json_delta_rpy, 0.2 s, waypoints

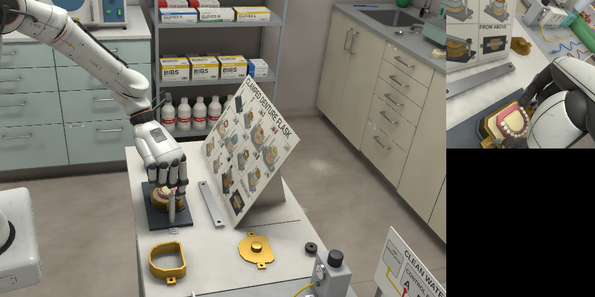R 538 74 62, 0 -2 -100, 33 -94 2, 43, tips 21 23 176, 21 110 178, 9 63 95, -14 58 84, -31 58 75. Base. Camera 225 -909 824, 37 77 -52, 91 -40 6

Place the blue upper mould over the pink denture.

{"arm": {"position": {"x": 0.3, "y": 0.1, "z": 5.2}, "grip": 0.32, "thumb": {"thumb_x": -0.1, "thumb_y": 0.2, "thumb_z": 0.0}, "index": {"index_x": 0.0, "index_y": 0.3, "index_z": 0.0}, "middle": {"middle_x": 0.0, "middle_y": 0.0, "middle_z": 8.0}, "ring": {"ring_x": 0.0, "ring_y": 0.0, "ring_z": 4.0}, "little": {"little_x": 1.0, "little_y": -2.0, "little_z": 7.0}}, "base": {"forward": -0.1, "left": -0.2, "turn_left": 0.0}}
